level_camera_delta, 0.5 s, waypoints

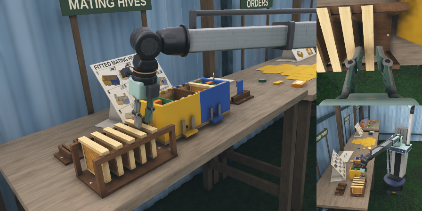R -71 275 715, -15 97 17, 75 0 66, 28. Camera 408, -3 31 95, 100 10 0

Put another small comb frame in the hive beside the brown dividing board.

R499506501500500500472
